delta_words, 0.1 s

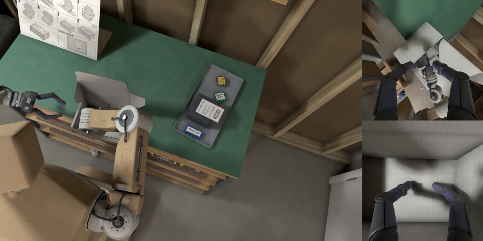R -206 1211 452, 10 90 42, 98 0 -22, 44, tips 0 -31 146, 0 29 146. L -415 1117 470, 86 51 0, 36 -61 71, 41, tips 0 30 146, 0 -28 147. Base. Camera 1230, 9 93 36, 100 -9 0

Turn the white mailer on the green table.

R right 1 down 10 near 3 tipnear 1 open 8t500500501i500507502 L left 1 down 14 away 8 tipnear 16 ccw 5 tipleft 2 open 64t500535500i500463500 B500500500
